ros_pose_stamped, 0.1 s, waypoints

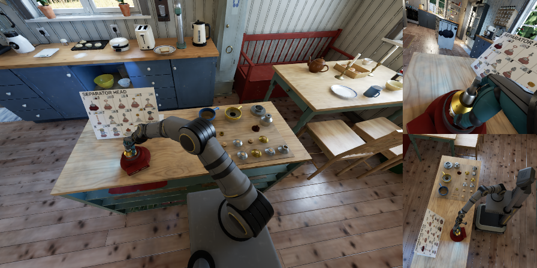R 441 476 99, -27 32 -91, 74 67 2, 35, tips 13 6 104, 12 71 105, 5 37 59. Base. Head -8 52. Camera 14 149 724, 61 -9 -79, -15 -99 0
pose: {position: {x: 0.4408, y: 0.4762, z: 0.0994}, orientation: {x: -0.391, y: -0.895, z: -0.097, w: 0.193}}
gripper: {position: 0.0351}
thumb: {thumb_x: 0.0125, thumb_y: 0.0062, thumb_z: 0.1042}
index: {index_x: 0.0122, index_y: 0.0713, index_z: 0.1052}
middle: {middle_x: 0.0052, middle_y: 0.0366, middle_z: 0.0594}
base: {forward: 0.0000, left: 0.0000, turn_left: 0.000}
head: {pan: -0.148, tilt: 0.908}

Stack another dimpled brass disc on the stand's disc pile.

pose: {position: {x: 0.4411, y: 0.4760, z: 0.0938}, orientation: {x: -0.392, y: -0.894, z: -0.096, w: 0.192}}
gripper: {position: 0.0316}
thumb: {thumb_x: 0.0126, thumb_y: 0.0084, thumb_z: 0.1042}
index: {index_x: 0.0123, index_y: 0.0687, index_z: 0.1052}
middle: {middle_x: 0.0052, middle_y: 0.0366, middle_z: 0.0598}
base: {forward: 0.0001, left: 0.0000, turn_left: 0.000}
